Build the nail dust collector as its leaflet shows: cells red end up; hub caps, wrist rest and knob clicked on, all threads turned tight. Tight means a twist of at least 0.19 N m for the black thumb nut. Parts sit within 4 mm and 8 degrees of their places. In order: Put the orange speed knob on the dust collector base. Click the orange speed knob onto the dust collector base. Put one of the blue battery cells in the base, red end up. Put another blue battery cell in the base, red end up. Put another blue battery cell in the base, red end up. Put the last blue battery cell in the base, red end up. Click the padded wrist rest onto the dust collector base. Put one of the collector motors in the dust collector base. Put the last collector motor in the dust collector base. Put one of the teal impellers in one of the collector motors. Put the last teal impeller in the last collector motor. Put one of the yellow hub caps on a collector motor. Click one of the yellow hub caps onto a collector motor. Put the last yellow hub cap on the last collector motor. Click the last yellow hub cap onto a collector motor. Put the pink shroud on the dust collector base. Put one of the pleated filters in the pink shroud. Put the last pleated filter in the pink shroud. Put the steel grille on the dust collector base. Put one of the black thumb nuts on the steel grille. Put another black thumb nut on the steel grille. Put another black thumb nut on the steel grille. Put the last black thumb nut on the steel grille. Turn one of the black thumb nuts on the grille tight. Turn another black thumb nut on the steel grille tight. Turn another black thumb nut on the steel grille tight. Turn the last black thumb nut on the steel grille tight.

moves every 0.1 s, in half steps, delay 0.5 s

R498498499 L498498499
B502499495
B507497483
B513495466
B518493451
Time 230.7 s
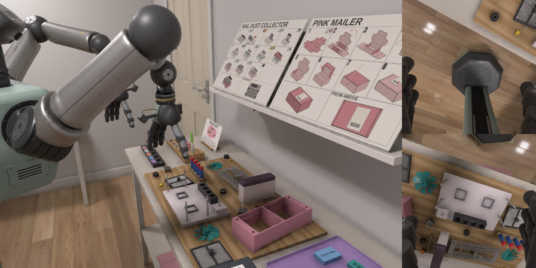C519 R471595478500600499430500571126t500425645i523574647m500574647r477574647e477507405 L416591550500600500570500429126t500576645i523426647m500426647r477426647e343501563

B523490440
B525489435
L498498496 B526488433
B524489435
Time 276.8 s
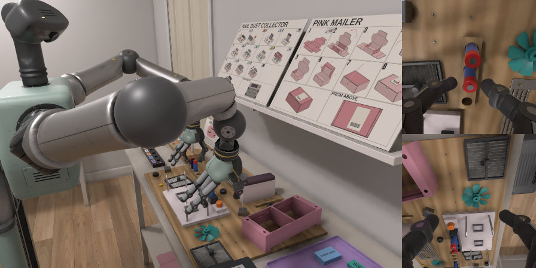C519 R508616435491597523407500463076t500452645i523603629m500546646r477600631e480532353 L487641556500600500593500537029t500524645i523398629m500478646r477398629e423537578

L498498499t500495500m500504500
Lt500495500m500504500
Lt500495500m500504500
Lt500495500m500504500
Lt500495500m500504500
Lt500495500m500504500
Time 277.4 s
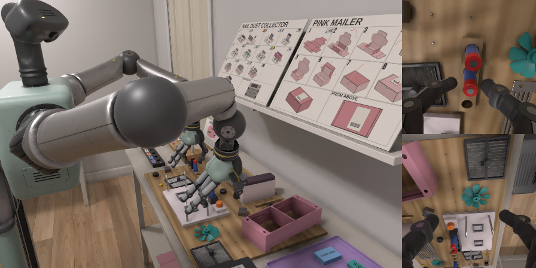C519 R508616435491597523407500463076t500452645i523603629m500546646r477600631e480532353 L487641556500600500593500537027t500523645i523398629m500478646r477398629e423537578

Lt500499500m500501500
Lt500495498i500502502m500508497r500502502
Lt500491496i500506505m500515494r500504504
Lt500487494m500519491r500506505
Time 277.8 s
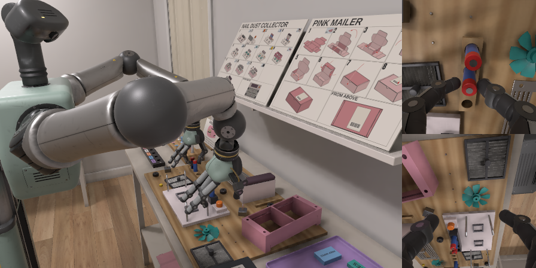C519 R508616435491597523407500463076t500452645i523603629m500546646r477600631e480532353 L487641556500600500593500537017t500518645i523398629m500483646r477398629e423537578

Lt500488495i500506505m500518492r500506505
L497488501t500488495i500506505m500519492r500506505
L497470501i500506505r500506505
L499454497i500507505r500507505
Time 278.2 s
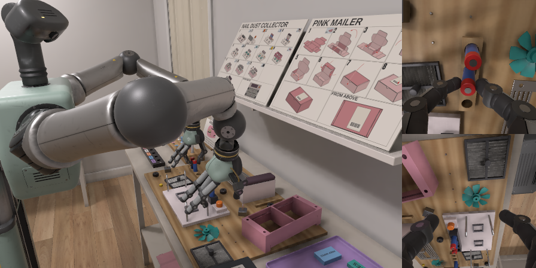C519 R508616435491597523407500463076t500452645i523603629m500546646r477600631e480532353 L487641556500600500593500537014t500516645i523398630m500484646r477398630e423537578

L500448493r500507505
L502458478
L507470453i500503502r500504502
L513484424i500504502r500502501
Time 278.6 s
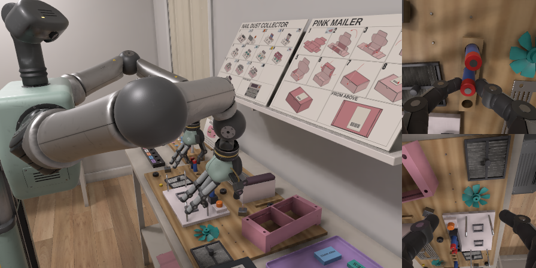C519 R508616435491597523407500463076t500452645i523603629m500546646r477600631e480532353 L487640556500600500593500537012t500515645i523405636m500485646r477405635e422536578

L516492398
L518496383r500503502e553496443
L520494380i500503502e555496435
L520492384i500504502e553498431
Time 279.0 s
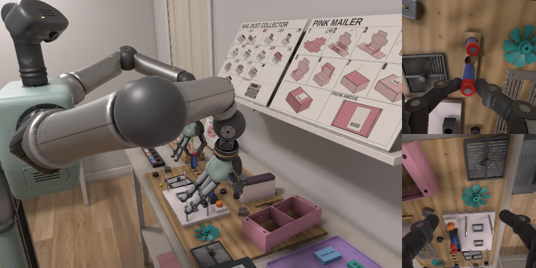C519 R508616435491597523407500463076t500452645i523603629m500546646r477600631e480532353 L488631553500600500593500537012t500515645i523411640m500485646r477411640e423531576

L519494390r500501500
L515500409i500501501r500499499
L507508441i500502500r500499499
L503508472i500501500r500502501
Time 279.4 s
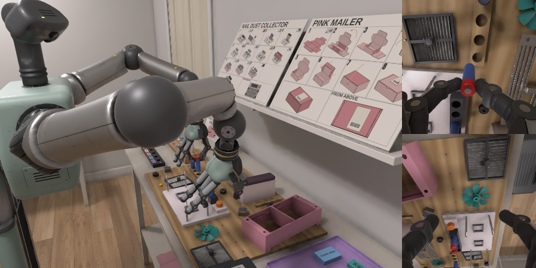C519 R508616435491597523407500463076t500452645i523603629m500546646r477600631e480532354 L492629530500600501593500537012t500515645i523415642m500485646r477414642e434530564

L500504493498500499500i500500499
Li500502501
hold
hold
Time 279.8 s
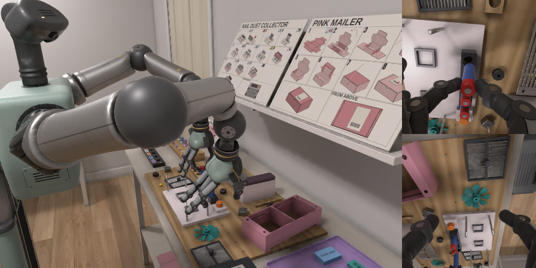C519 R508616435491597523407500463076t500452645i523603629m500546646r477600631e480532354 L496629509499600501593500537012t500515645i523418644m500485646r477416643e442532552

L499500502
L502504501498500503500
L503508502
L502510501500500504500
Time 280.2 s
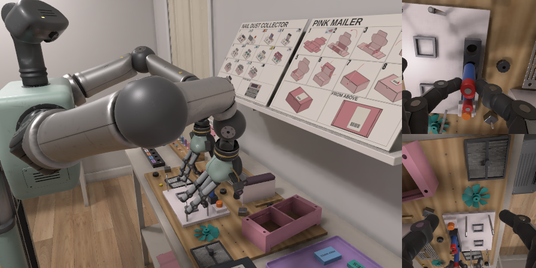C519 R508616435491597523407500463076t500452645i523603629m500546646r477600631e480532354 L496630506500600500593500537012t500515645i523420644m500485646r477418644e443532551

L499508502
L497508501
L497508501
L497510501
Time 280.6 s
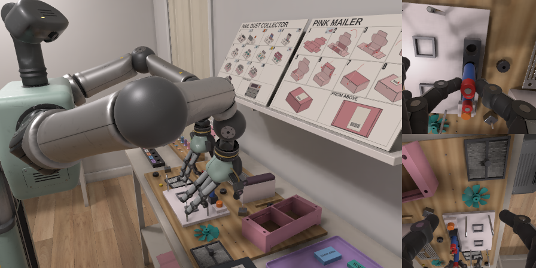C519 R508616435491597523407500463076t500452645i523603629m500546646r477600631e480532354 L497631506498600499593502537012t500515645i523422645m500485646r477418644e443533550

L499510502
L499510502
L497510501
L495510501
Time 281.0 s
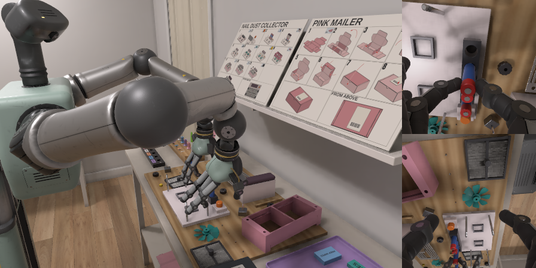C519 R508616435491597523407500463076t500452645i523603629m500546646r477600631e480532354 L497633506497600500593503537012t500515645i523422645m500485646r477418644e444535549

L496508502
L497508501
L497506501
hold
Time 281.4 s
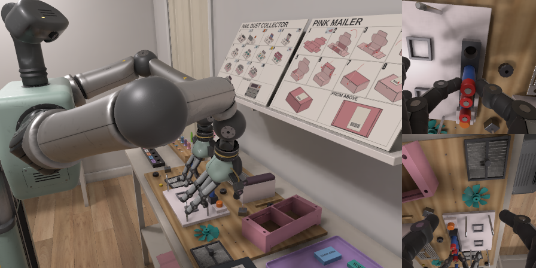C519 R508616435491597523407500463076t500452645i523603629m500546646r477600631e480532354 L498636506497600499593503537012t500515645i523422645m500485646r477418644e445536549

hold
Lt500490496m500516494r500501500
Lt500496499m500507498
Lt500501500m500500501r500499500
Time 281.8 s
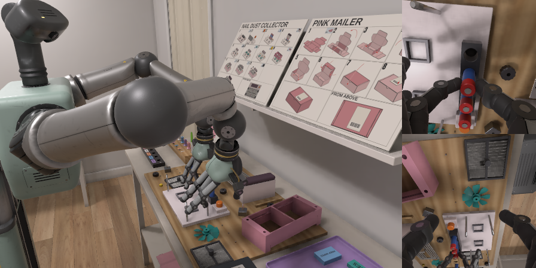C519 R508616435491597523407500463076t500452645i523603629m500546646r477600631e480532354 L497638506497600499593503537012t500515645i523422645m500485646r477418644e445538549

Lm500499500r500499500
Lt500501500
Lt500501500m500499499
Lt500502499m500498499
Lt500507500i500494497m500494500r500495497
Lt500507500i500486492m500494500r500489493
Li500483489m500496500r500488493
Lt500503500i500484489m500499500r500488492
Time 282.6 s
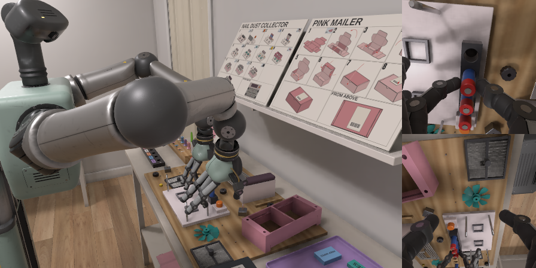C519 R508616435491597523407500463076t500452645i523603629m500546646r477600631e480532354 L497638507497600500593503537017t500517645i523422645m500483646r477418644e445538550

Li500488491r500490492
Lr500492494
L497496501i500495496
L497490501r500494494
L497476501i500498498r500496496
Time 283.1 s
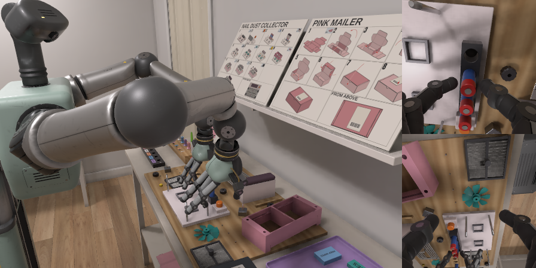C519 R508616435491597523407500463076t500452645i523603629m500546646r477600631e480532354 L497638507497600500593503537028t500523645i523409638m500478646r477408638e445538550

L498460503r500496496
L494454515i500499499
L491460532r500496496
L484476562
